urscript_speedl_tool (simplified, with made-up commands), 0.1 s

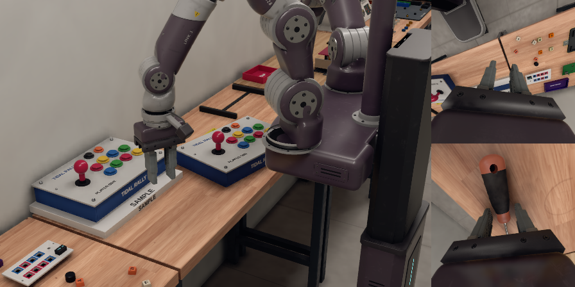R 272 877 1920, 0 100 0, -63 0 78, 50. L -120 643 1150, 0 100 0, -87 0 -50, 32. Base. Camera 893, 0 44 90, 100 1 0

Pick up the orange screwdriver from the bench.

right: speedl(in_tool([0.000, 0.000, 0.000, 0.00, 0.00, 0.00]), a=5)
right: rq_move(229)
left: speedl(in_tool([0.000, 0.000, 0.000, 0.00, 0.00, 0.00]), a=5)
left: rq_move(131)
set_base([0.000, 0.000, 0.00])
